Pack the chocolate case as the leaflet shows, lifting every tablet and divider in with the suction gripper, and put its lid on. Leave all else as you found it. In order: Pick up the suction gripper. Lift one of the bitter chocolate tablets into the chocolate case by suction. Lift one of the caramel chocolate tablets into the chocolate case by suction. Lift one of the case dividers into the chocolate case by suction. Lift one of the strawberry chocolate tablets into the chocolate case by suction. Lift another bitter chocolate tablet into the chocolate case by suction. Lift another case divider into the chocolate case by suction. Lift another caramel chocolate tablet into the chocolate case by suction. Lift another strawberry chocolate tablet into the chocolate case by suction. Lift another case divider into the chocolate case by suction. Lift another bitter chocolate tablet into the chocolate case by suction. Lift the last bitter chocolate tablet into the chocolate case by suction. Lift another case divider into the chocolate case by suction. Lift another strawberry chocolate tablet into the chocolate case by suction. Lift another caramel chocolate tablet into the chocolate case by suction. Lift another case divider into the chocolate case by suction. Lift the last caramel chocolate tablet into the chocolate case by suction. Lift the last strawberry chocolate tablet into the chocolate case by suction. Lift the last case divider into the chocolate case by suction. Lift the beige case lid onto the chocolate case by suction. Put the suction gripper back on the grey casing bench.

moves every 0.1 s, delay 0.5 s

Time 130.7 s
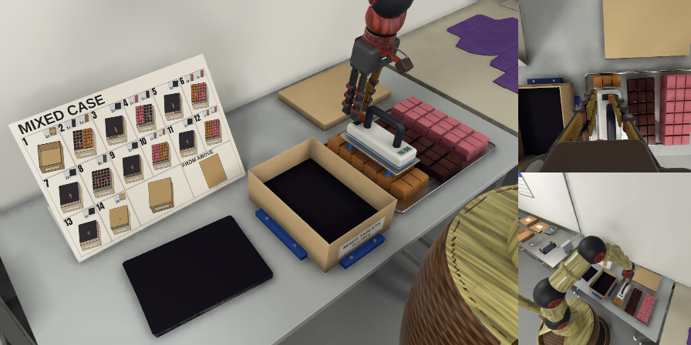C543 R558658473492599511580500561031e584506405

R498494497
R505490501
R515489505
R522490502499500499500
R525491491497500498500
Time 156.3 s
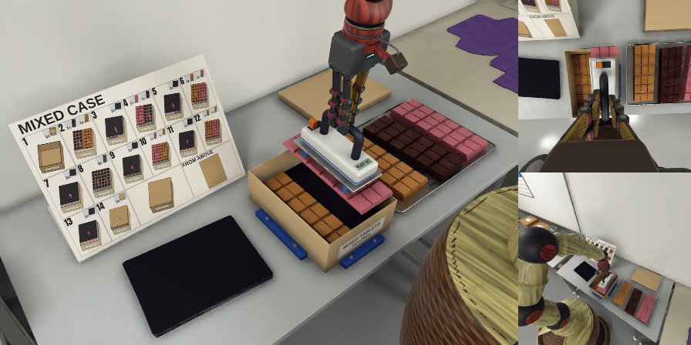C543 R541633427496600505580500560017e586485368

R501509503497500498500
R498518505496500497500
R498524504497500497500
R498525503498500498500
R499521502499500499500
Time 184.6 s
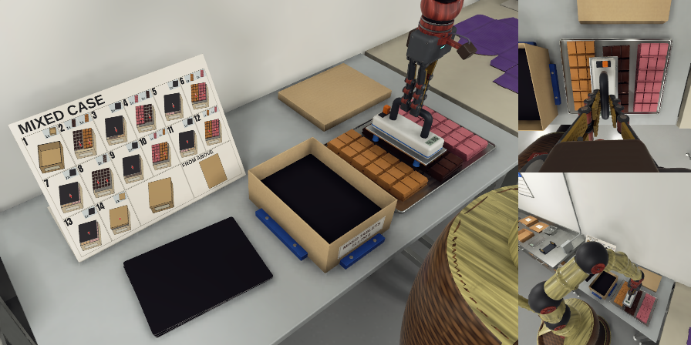C543 R589652468500600500577500564017e598501403

hold
R499497499
hold
hold
R505497503
R511497507
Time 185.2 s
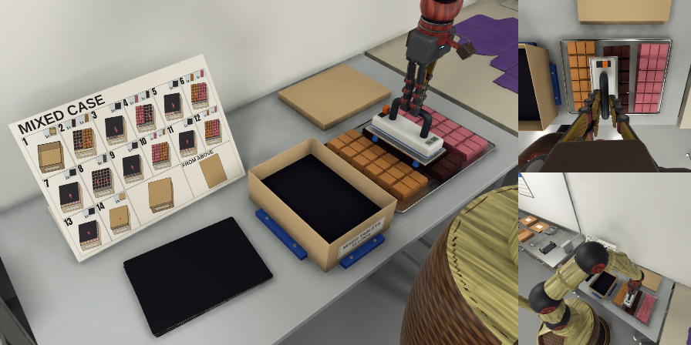C543 R589652468500600500577500564017e598501403

R515497512
R516499512
R514502511
R511505508
R506505504
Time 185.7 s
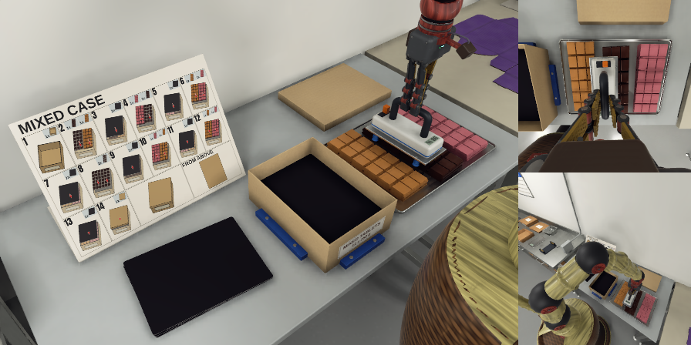C543 R590652469500600500577500564017e598501403

R502503501
R500501498
hold
hold
R500497499
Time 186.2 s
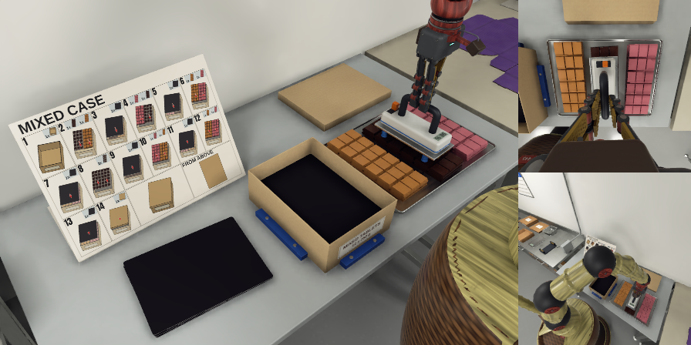C543 R597655475500600500577500564017e601504408

hold
hold
hold
hold
hold
hold
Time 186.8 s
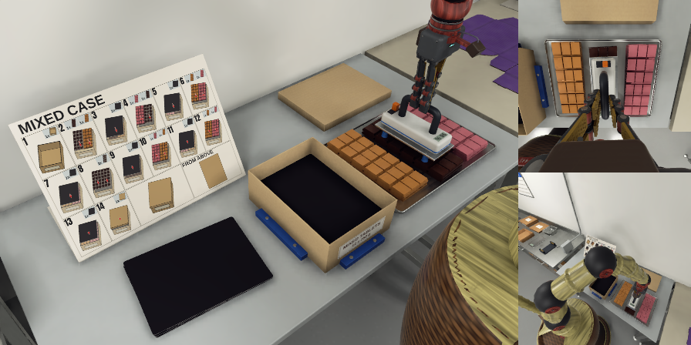C543 R597655476500600500577500564017e602505409

hold
R500498498500500500515
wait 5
R497499502501500501500
R488501512503500503500
R478504522505500504500
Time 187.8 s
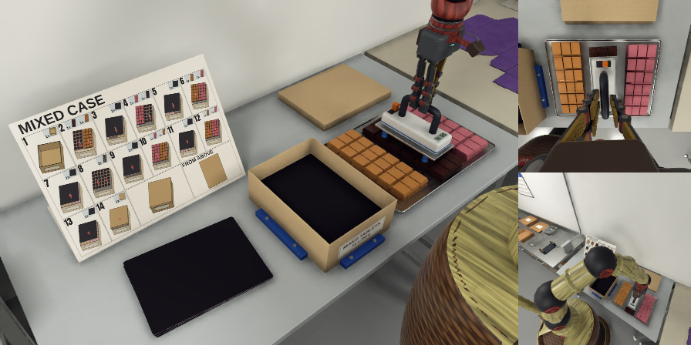C543 R597655475500600500577500564029e602505409

R472507528507500505500
R471508526507500505500
R475508517506500504500
R482508507504499503500
R490508499
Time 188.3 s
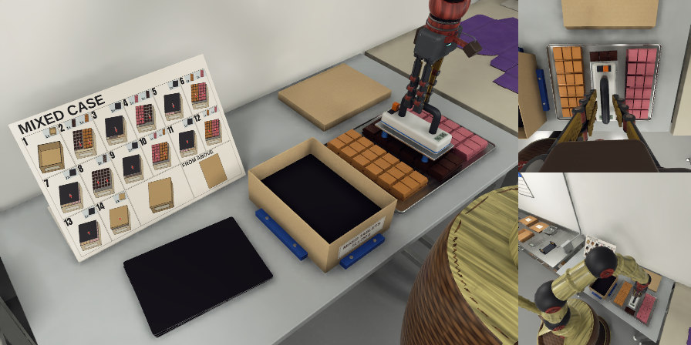C543 R594656479498600502577501564032e601506409

R495508497501500501500
R496504496
R495501494
R493501493
R494500493
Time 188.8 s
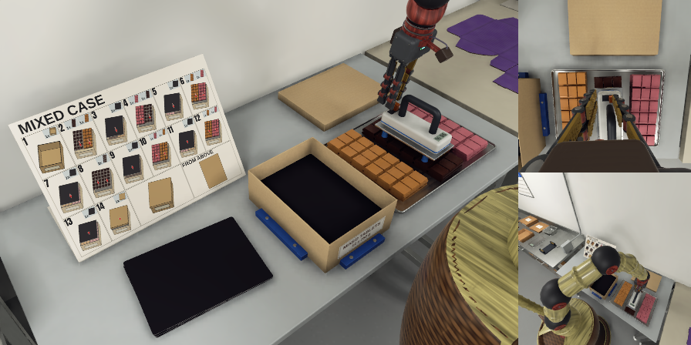C543 R582661488491599511577500564032e597512415

R497496496
R501491499
R510489504
R518490505499500500500
R524491496497500498500
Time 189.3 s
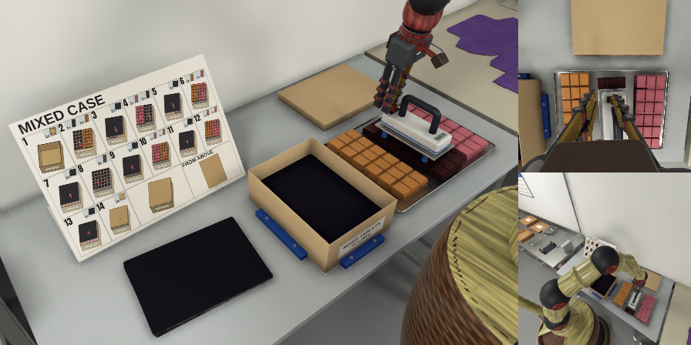C543 R580662486491599511577500564032e595512414

R525490485496500496500
R525490474495500495500
R523491471494500495500
R518493475494500495500
R513494483496500496500
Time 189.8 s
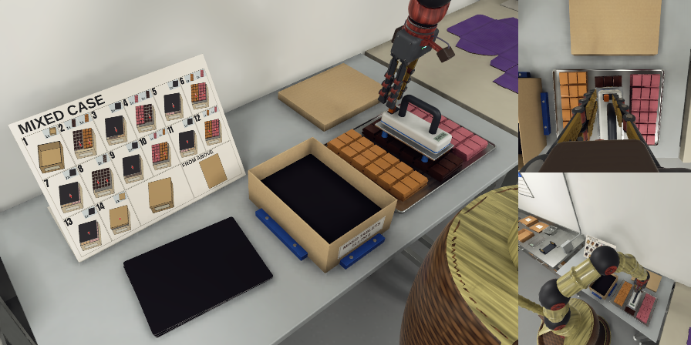C543 R584659488491599510577500564032e598510413

hold
R502498497499500499500
R500499498
hold
hold
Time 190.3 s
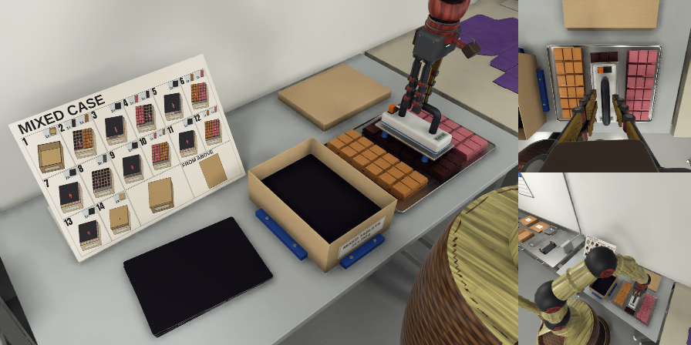C543 R596656476499600501577500564032e601506409

hold
R500498498500500500477
hold
hold
hold
hold
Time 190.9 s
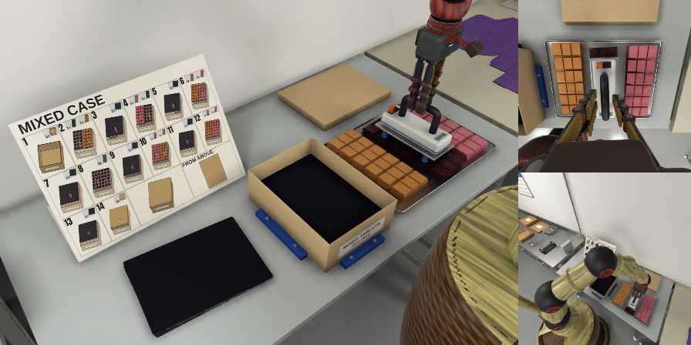C543 R597655476500600500577500564032e601505409

hold
hold
hold
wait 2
R499496498
R499488498
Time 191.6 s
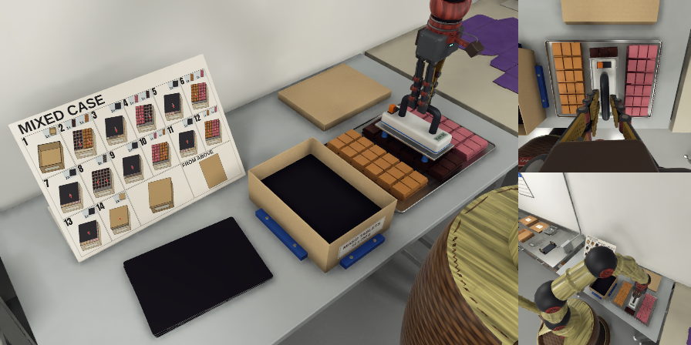C543 R597655476500600500577500564018e602505409

R498477497
R491463493
R482455485
R471459476
R463470470500501500500
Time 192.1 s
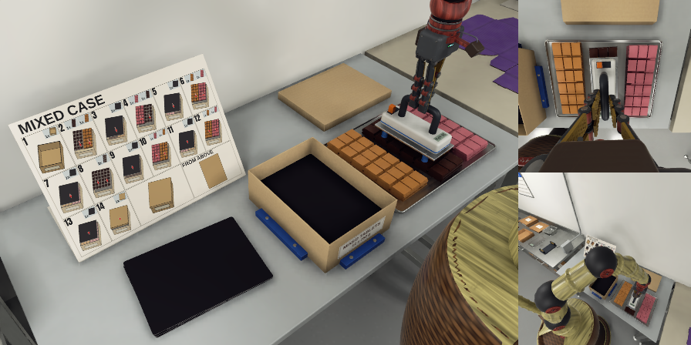C543 R597656476500600500577500564017e602505409

R458481466
R457486466500501500500
R457489466
R457489465500501501500
R457489464499501501500
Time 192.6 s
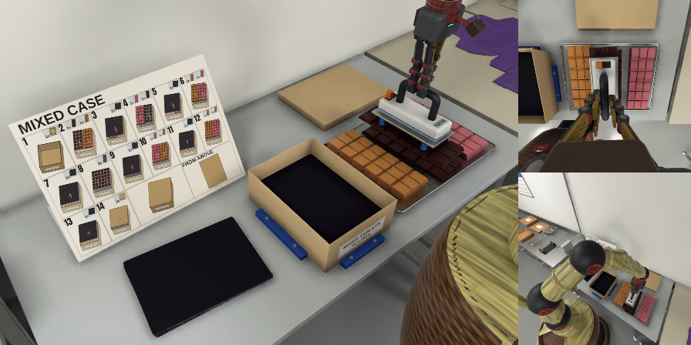C543 R590641471500600500577500564017e599496397

R457489464
R457488464500501501500
R458487463501501502500
R459487463
R459488462501500502500
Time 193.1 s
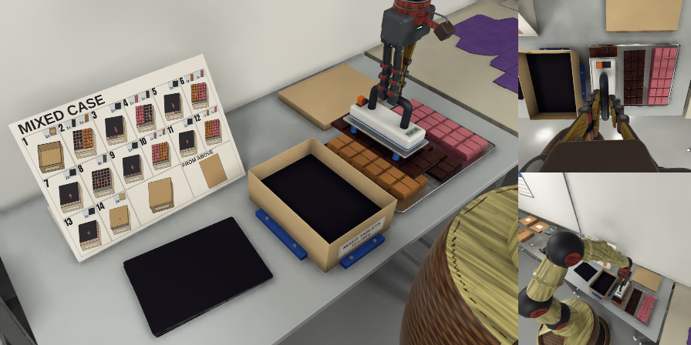C543 R569635454501600501578499563017e592490384

R458488463501501502500
R459489464502501502500
R462494467
R468500471501500502500
R479505480
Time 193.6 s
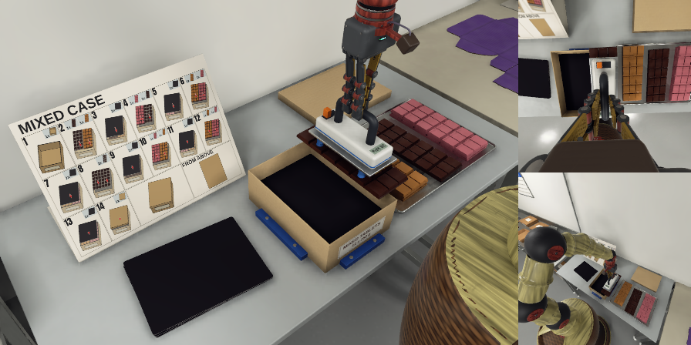C543 R545630433499600502579500561017e586485370

R490507488501500502500
R498505496
R500500499
hold
hold
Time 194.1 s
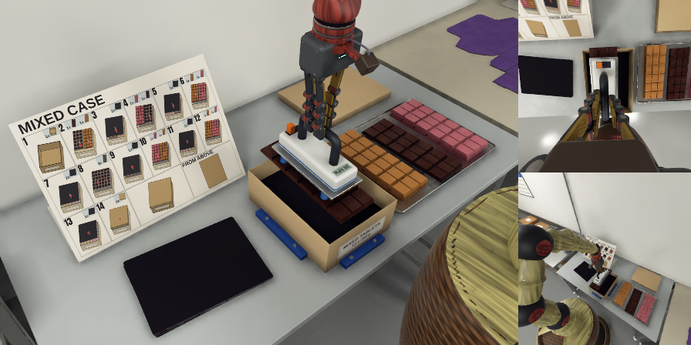C543 R526629416497600505580499560017e582485363

hold
hold
R502497500
R503497501
hold
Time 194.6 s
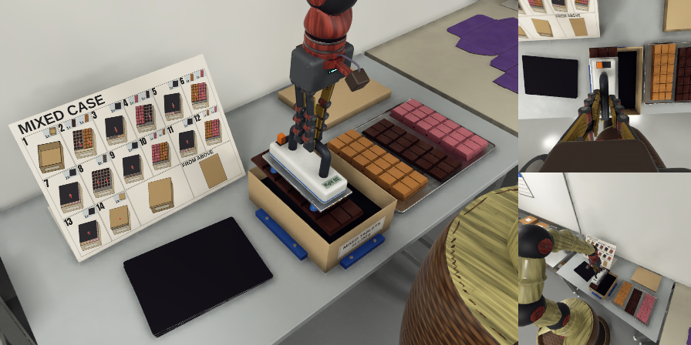C543 R524631415496600505580500560017e581485364

hold
R502496500
hold
hold
hold
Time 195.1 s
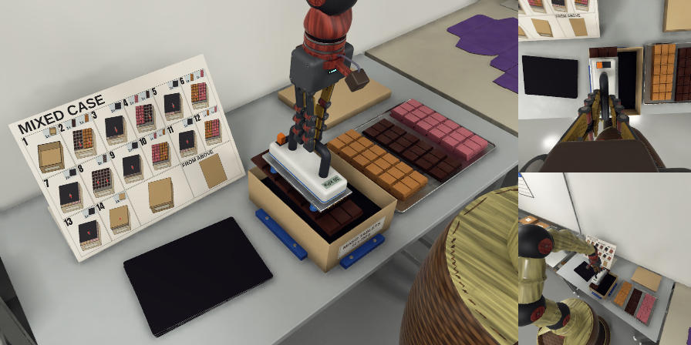C543 R525631415496600505580500560017e581485364

R502501500
R502505499500500501500
R502507498
R502505497
R502503495
R502502493
R501504496499500499500
R499507500497500498500
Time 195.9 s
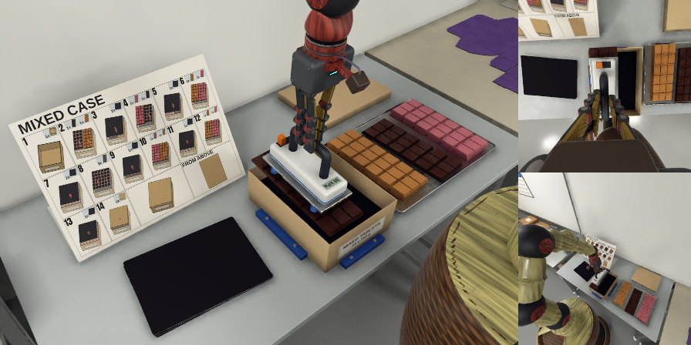C543 R525634415495600505580501560017e580486365

R498514504496500497500
R499518505496500497500
R500519504497500498500
R501515503
R501509501
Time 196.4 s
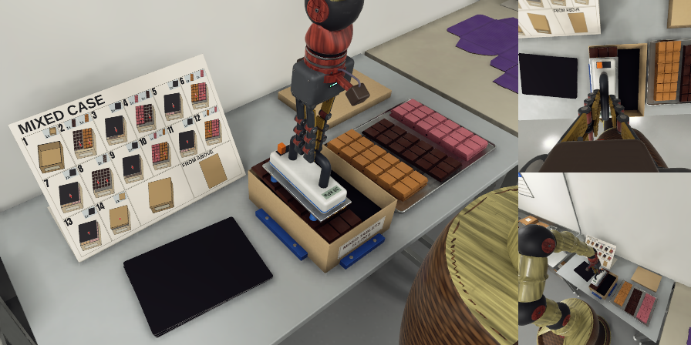C543 R525637413496600505580500560017e578487365

R502504500
hold
R501499500
hold
hold
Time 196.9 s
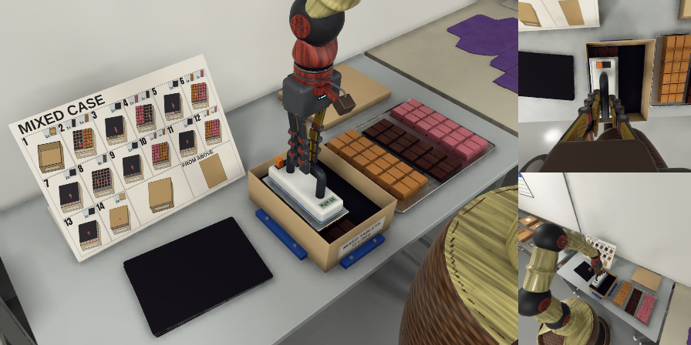C543 R523647415500600499580500560017e570493373

R501497500
hold
hold
hold
R502496500
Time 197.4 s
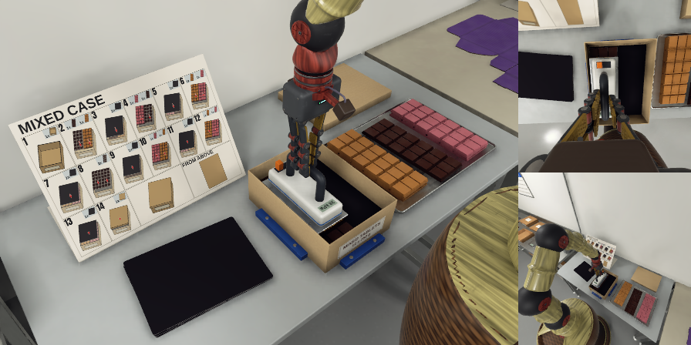C543 R523648415500600500580500560017e569494374

hold
hold
hold
R501499499500500500515
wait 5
R500500503
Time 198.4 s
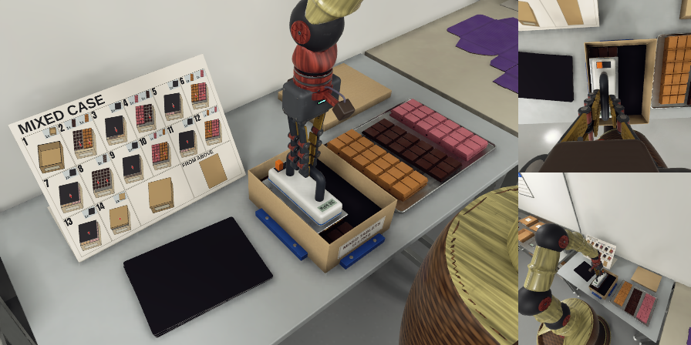C543 R523648415500600500580500560018e569494374

R492505514
R482510526
R476516534
R477517534
R483514528
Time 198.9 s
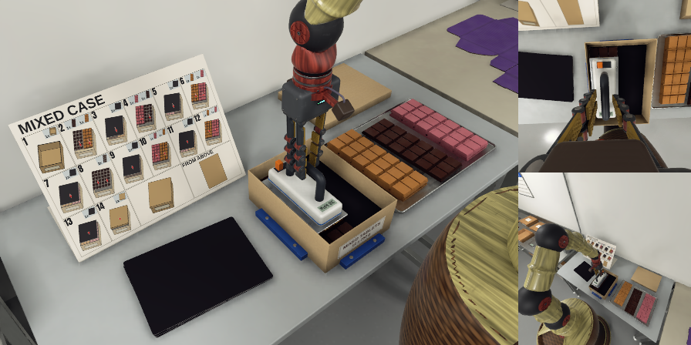C543 R523648415500600500580500560032e569494374

R491508520
R500503511
R506500506
R509499505
R508499504
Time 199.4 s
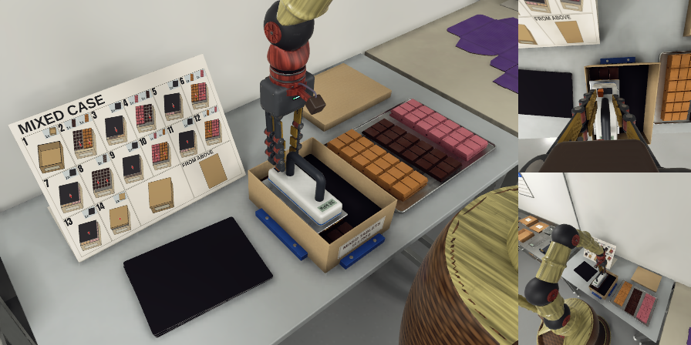C543 R513655429501600499580500560032e560502384

R502498500
R498496494
R499493487
R505490479
R516484470
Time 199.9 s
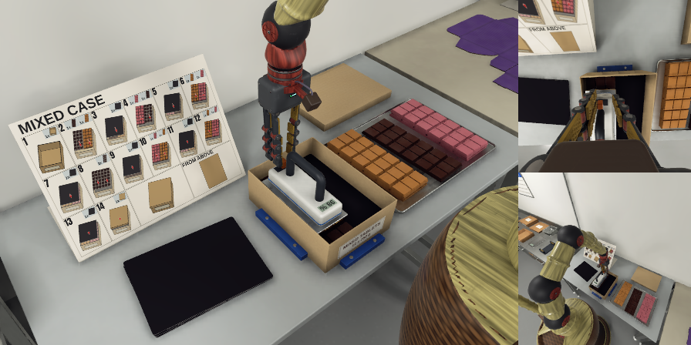C543 R514657434500600500580500560032e559505389

R524480464
R527480465500500500500
R523485471
R513491484
hold
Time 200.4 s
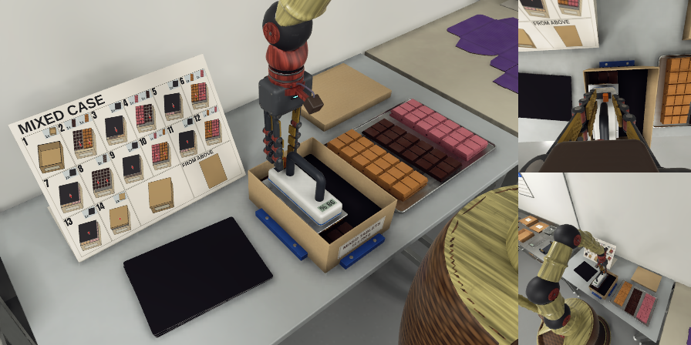C543 R514655429500600500580500560032e560503386

hold
hold
R502498500500500500477
hold
R502498499
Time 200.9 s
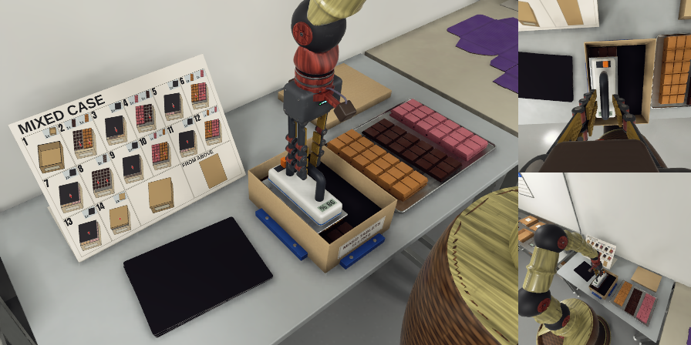C543 R524648415499600501580500560032e569494374

hold
hold
hold
hold
hold
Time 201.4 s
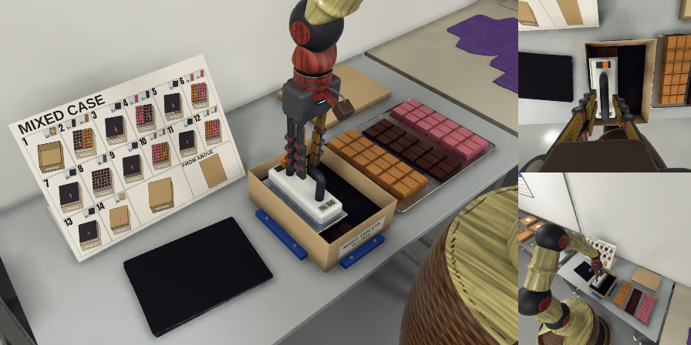C543 R523648415500600500580500560032e569494374

hold
hold
hold
R502492500
R503483501
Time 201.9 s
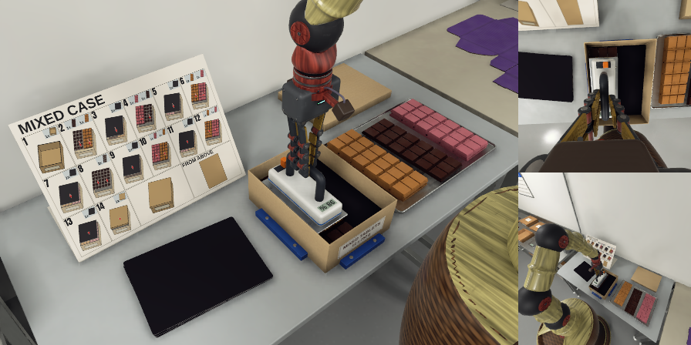C543 R523648415500600500580500560018e569494374

R509472508
R519465517
R528467529
R535477538500499500500
R539489542
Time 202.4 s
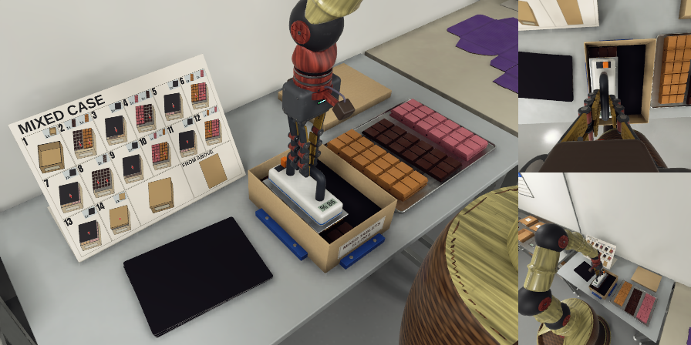C543 R523647415500600500580500560017e569494374

R540495543
R540498542501499500500
R541499541
R542500540501499499500
R543502539501499499500
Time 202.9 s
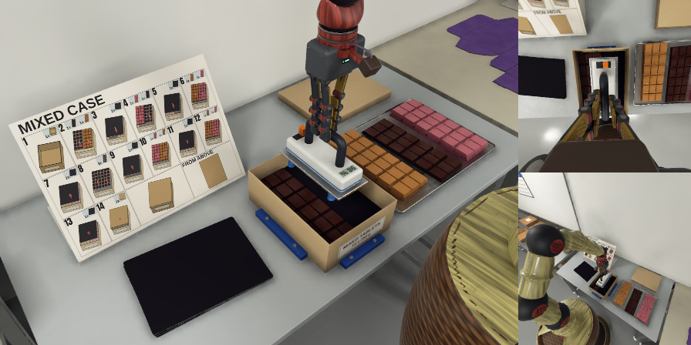C543 R535635428500600499579501561017e579488372

R544506538
R544509536501499500500
R545514532
R546518528501499499500
R544523521
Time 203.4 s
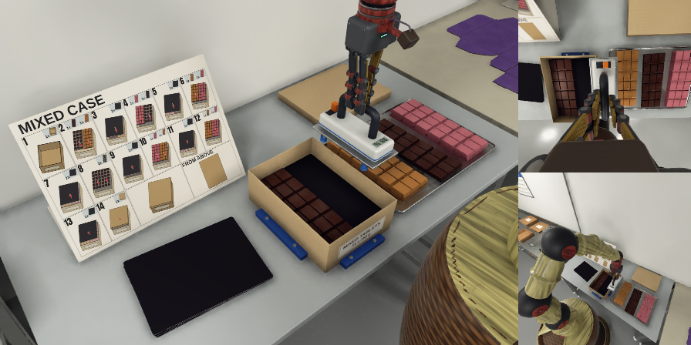C543 R557635451500600499578501562017e587491384

R540525516501499499500
R532523508
R522517503500499500500
R512510500
R504504499
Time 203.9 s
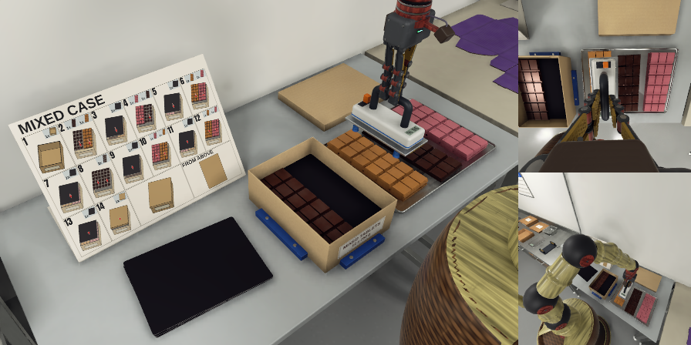C543 R577643465500600500577501563017e593495395

hold
hold
hold
hold
hold
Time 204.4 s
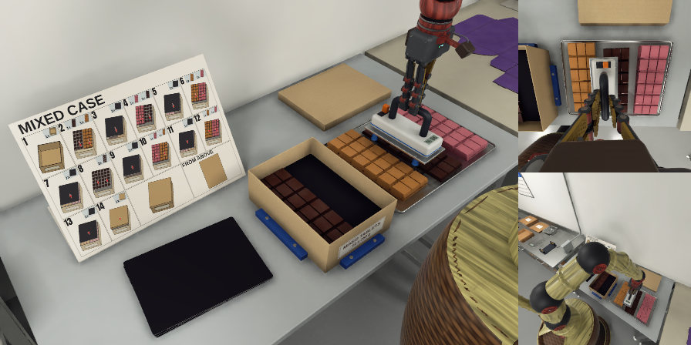C543 R589653469499600499577501564017e598502404

hold
R499497498
R498497497
hold
hold
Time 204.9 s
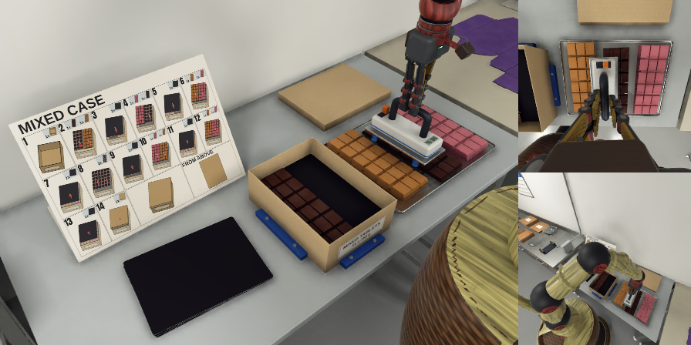C543 R589653469500600500577501564017e598502404

hold
R509497505
R517498512
R521504516
R519509514501501500500
R512511507
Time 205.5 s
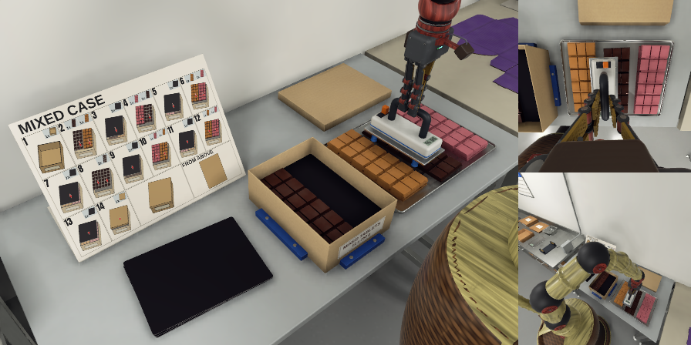C543 R588653469500600500577500564017e598502404

R504508501
R499504497
hold
hold
R500499498500500500500
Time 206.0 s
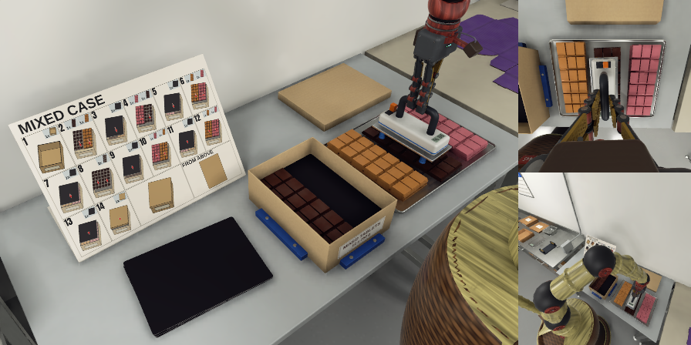C543 R597656475499600500577501564017e602506409

hold
hold
R500497499
hold
hold
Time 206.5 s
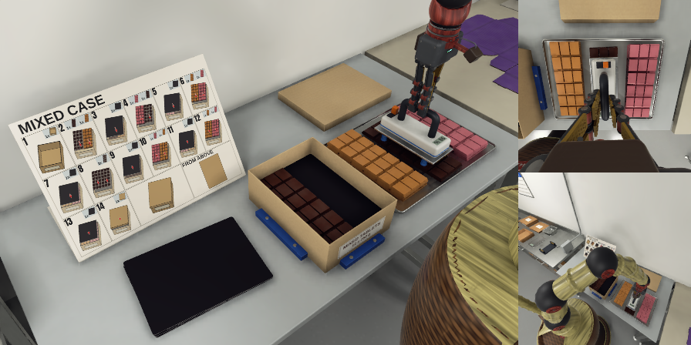C543 R597658476500600500577500564017e602507410

hold
R500497498
hold
hold
hold
R500498499500500500515
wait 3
